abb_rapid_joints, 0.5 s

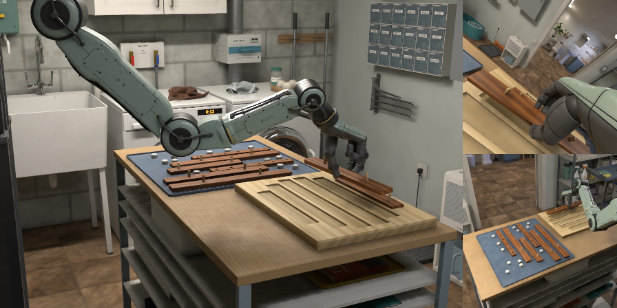R joints 14 38 75 14 -75 -23, 804 -107 92, 7 -2 -100, 98 17 6, 35, tips 19 29 149, 30 83 150, 8 83 150, -13 52 68. Torso joints 681. Base. Camera 27 -1492 568, 30 92 -27, 95 -31 0
MoveAbsJ [13.5,37.6,75.3,14.1,-74.6,-22.6], vmax, fine, tool0;
g_MoveTo 34.8;
Set_thumb [19.4,28.8,148.6];
Set_index [30.5,82.8,149.8];
Set_middle [7.6,82.6,149.5];
Set_ring [-13.3,52.0,67.7];
Set_torso [680.7];
Set_base [0.0,0.0,0.0];

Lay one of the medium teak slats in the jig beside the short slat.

MoveAbsJ [15.4,38.4,69.2,13.4,-68.5,-22.6], vmax, fine, tool0;
g_MoveTo 19.7;
Set_thumb [19.4,46.8,144.6];
Set_index [29.7,74.8,148.0];
Set_middle [7.3,73.8,146.6];
